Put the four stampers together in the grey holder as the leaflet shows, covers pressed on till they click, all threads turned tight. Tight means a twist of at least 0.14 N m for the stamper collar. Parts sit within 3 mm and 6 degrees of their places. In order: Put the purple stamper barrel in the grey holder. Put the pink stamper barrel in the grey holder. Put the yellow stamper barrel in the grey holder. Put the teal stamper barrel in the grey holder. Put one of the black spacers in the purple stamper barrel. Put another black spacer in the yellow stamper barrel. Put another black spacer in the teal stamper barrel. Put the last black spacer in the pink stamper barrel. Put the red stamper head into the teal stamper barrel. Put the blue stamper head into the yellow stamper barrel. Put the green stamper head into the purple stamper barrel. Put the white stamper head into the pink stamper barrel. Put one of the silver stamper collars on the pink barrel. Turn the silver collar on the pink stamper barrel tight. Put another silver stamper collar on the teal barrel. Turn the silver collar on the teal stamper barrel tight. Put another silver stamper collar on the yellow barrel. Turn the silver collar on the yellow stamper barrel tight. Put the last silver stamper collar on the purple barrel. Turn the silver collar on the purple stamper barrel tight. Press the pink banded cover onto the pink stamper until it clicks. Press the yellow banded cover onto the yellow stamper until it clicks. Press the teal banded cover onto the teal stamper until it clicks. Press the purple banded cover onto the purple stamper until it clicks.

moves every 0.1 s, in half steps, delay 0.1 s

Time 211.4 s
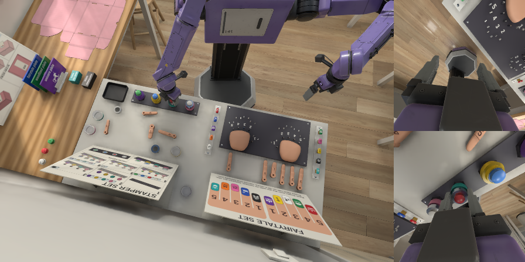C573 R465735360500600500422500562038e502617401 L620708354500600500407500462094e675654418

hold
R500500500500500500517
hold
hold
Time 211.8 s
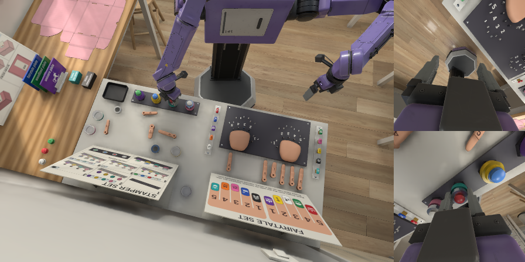C573 R465735360500600500422500563052e502617401 L620707354500600500407500462094e675654418

hold
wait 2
R500500500500456500500e492496500
R500500500500410500500
R500500500500372497500e467486507
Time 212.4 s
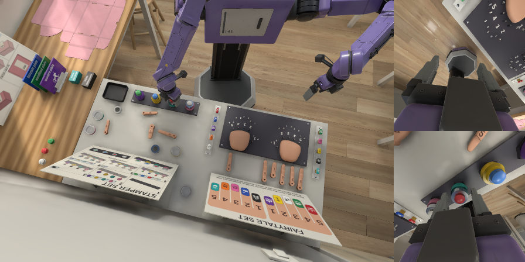C573 R465735360500600500412500548054e501616401 L620707354500600500407500462094e675654418

R500500500500358497500e472490506
R500500500499352499500e486496503
R500498500500358500500e492496503
R500500500500396500500
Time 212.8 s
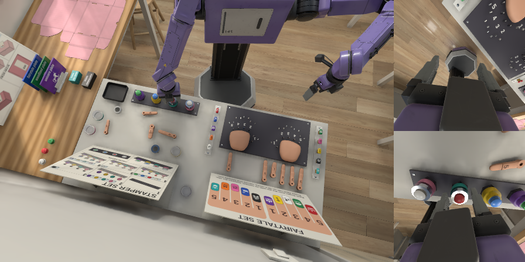C573 R465735360501600500404501472054e497615402 L620707354500600500407500462094e675654418

R500500500500440500500
hold
hold
hold
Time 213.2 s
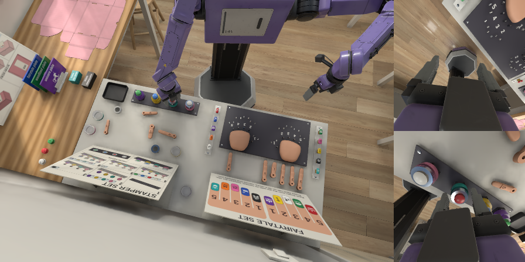C573 R465735360501600500415501448054e496614402 L620707354500600500407500462094e675654418

hold
R500500500500500500460
R500500500500500500460
R500500500500500500462
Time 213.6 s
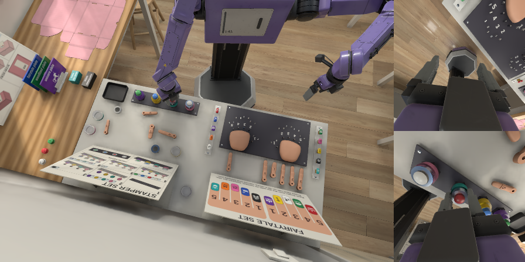C573 R465735360501600500415501448038e496614402 L620707354500600500407500462094e675654418

hold
R500500500500524500500
R500500500500568500500
R500500500500610500500e542516492
R500500500501636501500e531512494
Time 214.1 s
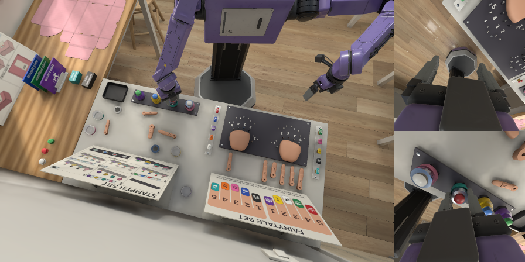C573 R465735360501600500407501463038e500616401 L620707354500600500407500462094e675654418

R500500500501640501500e516506496
R501500501500630500500e508504497
R501502501500616500500e501500499
R501502501500598500500e500500500
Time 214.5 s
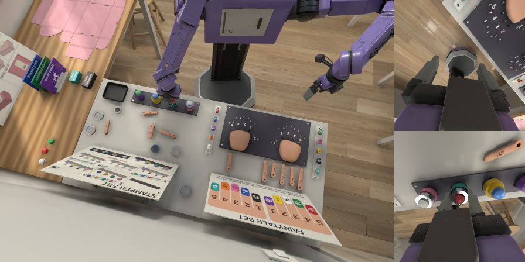C573 R465735360500600500406500534038e502617401 L620707354500600500407500462094e675654418

R500502500500574500500
R500500500500546500500
hold
hold
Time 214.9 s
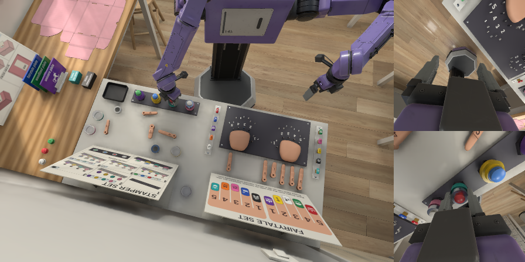C573 R465735360500600500425500567038e503617401 L620708354500600500407500462094e675654418

R500500500
hold
R500500500500502500518
hold
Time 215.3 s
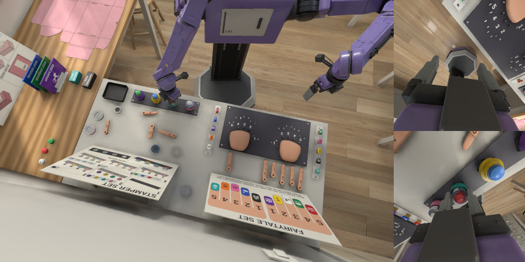C573 R465735360500600500427500568052e503617401 L620707354500600500407500462094e675654418

hold
hold
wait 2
R500486497500476500500
R497472494500448500500e493486518
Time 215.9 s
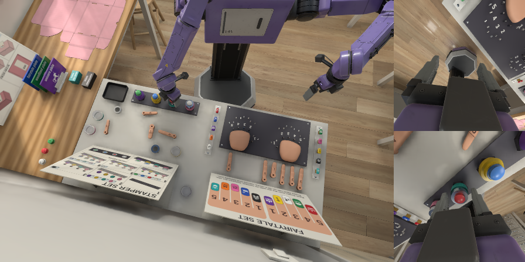C573 R465735360500600500426500567055e503617401 L620708354500600500407500462094e675654418

R493458482499412499500e482480521
R489456466500386500500e474484511
R479470439500370500500e465500487
R471488416500362500500e468520459
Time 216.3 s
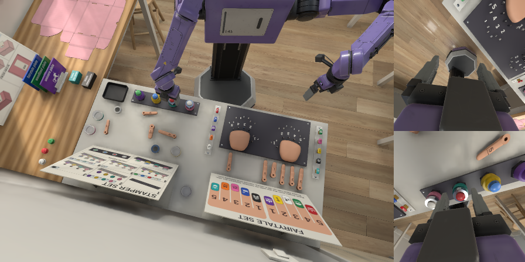C573 R464729357500600500404500528055e501615403 L620707354500600500407500462094e675654418

R464506401500360500500e473542436
R461514392500358500500e476554428
R462518388500358500500e481564424
R461518387500358500500e483572424
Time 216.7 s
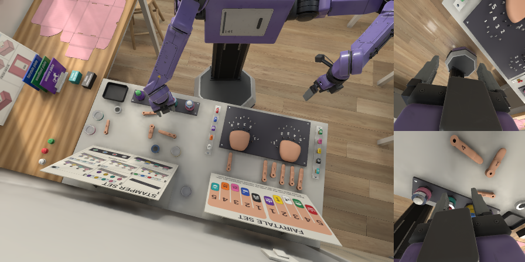C573 R459730342500600501412501453055e496619395 L620708354500600500407500462094e675654418

R461518387499358499500e488582425
R461520387499358499500e488590428
R462520385497358500500e485598431
R462520385497358500500e480604435
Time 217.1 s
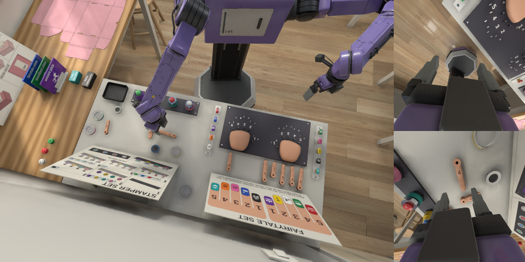C573 R452732324501600501470502405055e493632383 L620708354500600500407500462094e675654419

R465522394497358500500e476608442
R469524404497362500500e473608450
R479530431499378499500e479594465
R487532456499402499500e487570479
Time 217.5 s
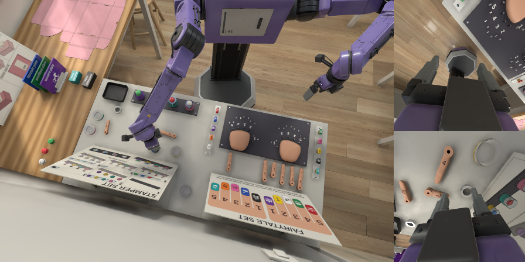C573 R446736306500600501551501414055e488652372 L620708354500600500407500462094e675654419

R496524479499436499500e497542489
R500514492
R500504497
hold
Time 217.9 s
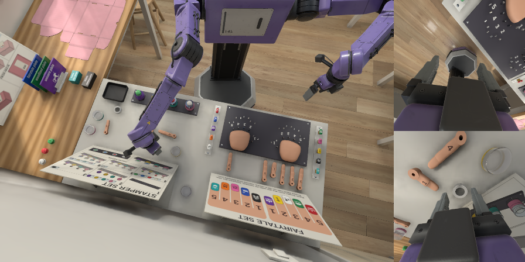C573 R446739304500600501573501431055e488658371 L620707354500600500407500462094e675653418

hold
hold
R500516500
R500530500
R500538500
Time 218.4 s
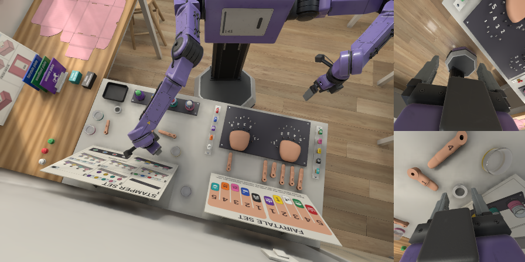C573 R446740304500600501573500432055e488659370 L620707354500600500407500462094e675653418

R500532500
R500520500
hold
hold
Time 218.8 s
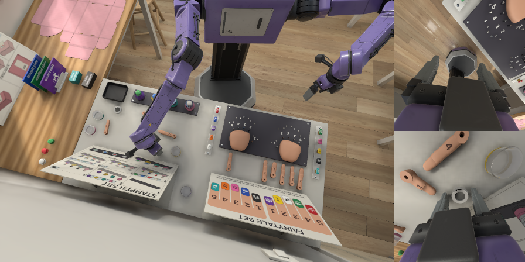C573 R446745304500600501573500432055e487661370 L620708354500600500407500462094e675653418

R500500500500500500460
R500500500500500500460
R500500500500500500460
R500500500500500500490
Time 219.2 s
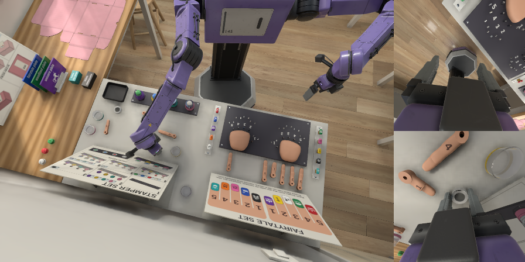C573 R446745303500600501573500432038e487661370 L620707354500600500407500462094e675653418

R500500500500500500490
R500500500500500500490
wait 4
R500482503500476500500e508492503
R499464510499448499500e516476507
R498448533499416499500e523446514
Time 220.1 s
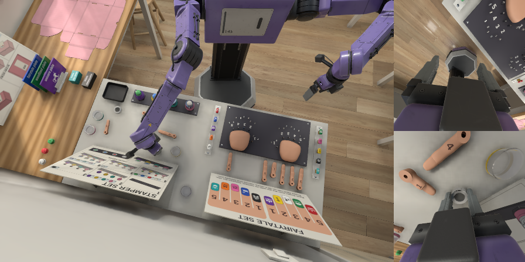C573 R446743304500600501579500439037e488660370 L620708354500600500407500462094e675654418

R497442559500394500500e527416527
R497450590500382500500e525394540
R498458615500374500500e520382551
R501466629501372499500e508380562
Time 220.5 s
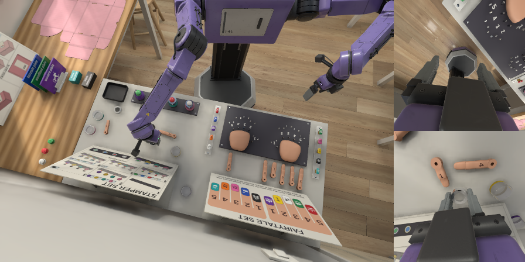C573 R445736313500600499599500486037e491650373 L620708354500600500407500462094e675654418

R499470636503370500500
R501472637503370500500e497396571
R501472637503370500500e495406575
R501472637501372499500e501418575
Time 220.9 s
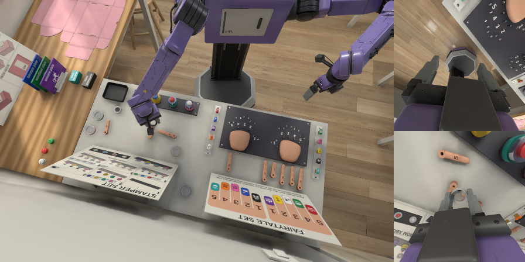C573 R445731334500600499584501553037e492631383 L620707354500600500407500462094e674654418

R499472636501372499500e503426576
R498472634501372499500e494430582
R497476624503374500500e490438581
R498490598503388500500e477452565
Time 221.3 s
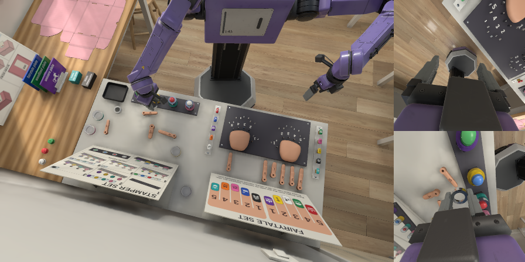C573 R444726357500600499522501598037e492616399 L620708354500600500407500462094e675654418

R500504565503406500500e470470544
R501510533501438499500
hold
hold
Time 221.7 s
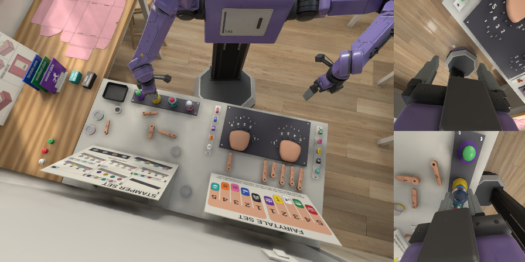C573 R444727365500600500480500598037e487612405 L620707354500600500407500462094e675654418

hold
hold
hold
R500514500
R500524500
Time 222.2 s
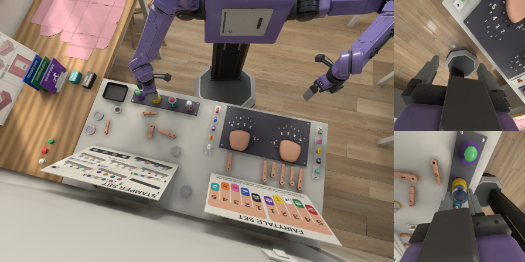C573 R444727365501600500479500598037e487612405 L620707354500600500407500462094e675654418

R501532501
R500530500
R500526500
R500522500
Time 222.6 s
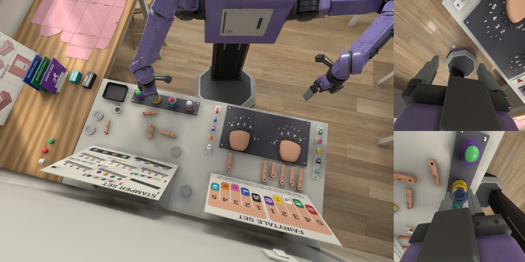C573 R444731365501600500479500598037e485613403 L620707354500600500407500462094e675654418

hold
hold
hold
hold
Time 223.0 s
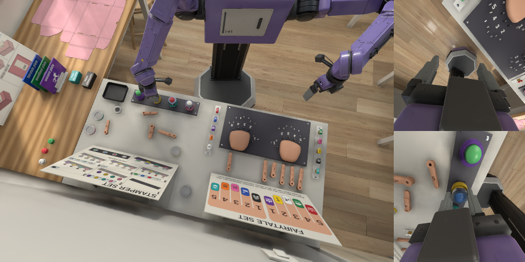C573 R444733365501600500479500598037e484614401 L620707354500600500407500462094e675654418

R501500501501546501500
R501500501501592501500
R501502501501630501500
R501502501500644500500
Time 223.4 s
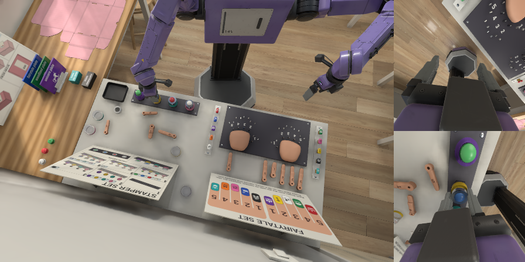C573 R444734365500600500506500600037e490616398 L620707354500600500407500462094e675654418

R501502501500648500500
R500500500501650499500e551534472
R500500500501652499500e531522483
R503500500501652499500e514512492
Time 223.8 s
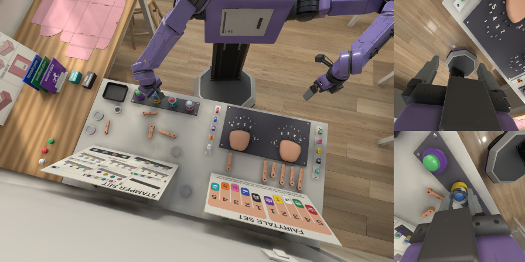C573 R444734365500600500576500565037e499622394 L620708354500600500407500462094e675654418

R501500501501652501500e501502499
R501502501501650501500e499498501
R501502501500650500500e497498500
R501500501500650500500e501502499
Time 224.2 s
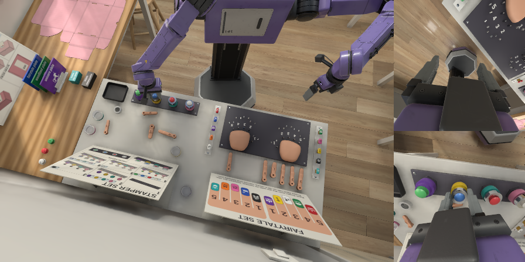C573 R444734365500600500600500498037e499622393 L620707354500600500407500462094e675654418

R503500500500652500500e503502497
R503500500501652499500e499500499
R503500500500652500500e497500500
R500502500500650500500e499502499
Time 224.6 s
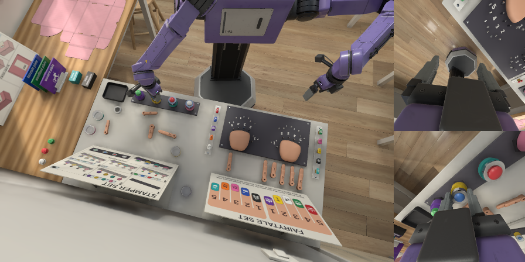C573 R444734365500600500566500425037e500622393 L620707354500600500407500462094e675654418

R500502500500650500500e501502499
R500502500500650500500e499500499
R500502500500652500500e497500500
R500502500500652500500e497500500
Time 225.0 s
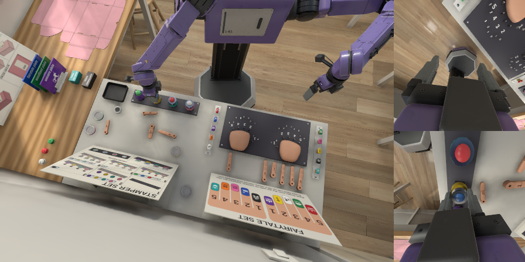C573 R444734365500600500480500402037e500622393 L620707354500600500407500462094e675654418

R500502500500652500500e501502499
R500502500501650499500e503502497
R501502501501650499500e497498500
R501502501501650499500e496498501
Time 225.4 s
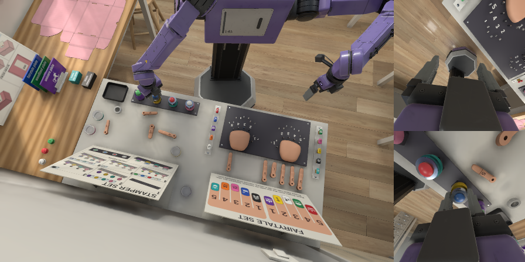C573 R444734365500600500420500440037e500622393 L620707354500600500407500462094e675654418

R501502501500652500500e497498500
R501502501500652500500e501502499
R503500500500652500500e501502499
R501500499501650499500e497500500
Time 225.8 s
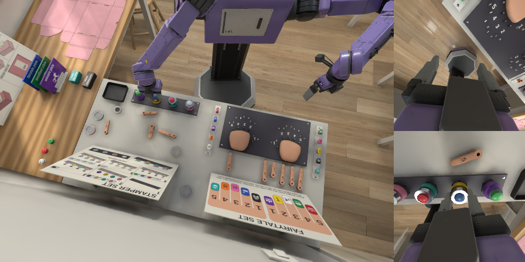C573 R444734365500600500402500518037e500622393 L620707354500600500407500462094e675654418

R501500499501650499500e499502499
R500502500501644499500e494498500
R500500500500612500500
R501500501500572500510
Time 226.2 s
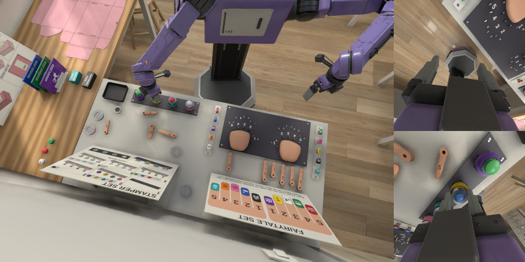C573 R444734365500600501453499588037e500623393 L620707354500600500407500462094e675654418

R501500501500536500500
R500500500500508500500
R500500500500462500500e476482510
R499500499499418499500
